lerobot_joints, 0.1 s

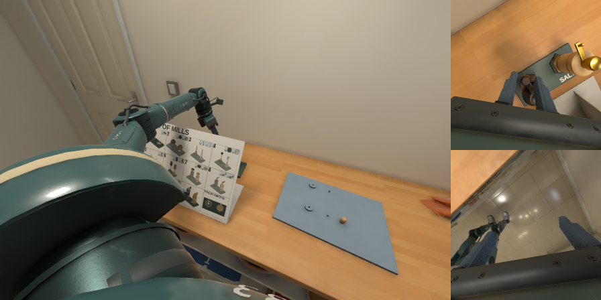R joints 134 4 110 78 41 82 110, 390 -546 1254, 0 0 -100, 0 -100 0, 110. L joints 66 67 -61 51 -88 74 -41, 522 596 1026, 32 -12 -94, -35 -94 0, 29. Torso joints 502. Base. Head 47 37. Camera 89 63 1445, 55 58 -60, 73 -68 0
{"right_j1.pos": 134.4, "right_j2.pos": 4.0, "right_j3.pos": 110.1, "right_j4.pos": 77.9, "right_j5.pos": 41.3, "right_j6.pos": 82.1, "right_j7.pos": 110.1, "right_grip.pos": 100, "left_j1.pos": 65.7, "left_j2.pos": 67.2, "left_j3.pos": -61.0, "left_j4.pos": 51.2, "left_j5.pos": -88.4, "left_j6.pos": 74.0, "left_j7.pos": -40.8, "left_grip.pos": 26, "t1.pos": 502.5, "forward.pos": 0.0, "left.pos": 0.0, "turn_left.pos": 0.0, "pan.pos": 46.9, "tilt.pos": 37.0}

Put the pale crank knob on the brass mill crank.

{"right_j1.pos": 134.4, "right_j2.pos": 4.0, "right_j3.pos": 110.1, "right_j4.pos": 77.9, "right_j5.pos": 41.4, "right_j6.pos": 82.1, "right_j7.pos": 110.0, "right_grip.pos": 100, "left_j1.pos": 65.8, "left_j2.pos": 67.3, "left_j3.pos": -61.0, "left_j4.pos": 51.2, "left_j5.pos": -88.3, "left_j6.pos": 74.1, "left_j7.pos": -40.8, "left_grip.pos": 26, "t1.pos": 502.5, "forward.pos": 0.1, "left.pos": -0.2, "turn_left.pos": 0.0, "pan.pos": 46.8, "tilt.pos": 36.9}
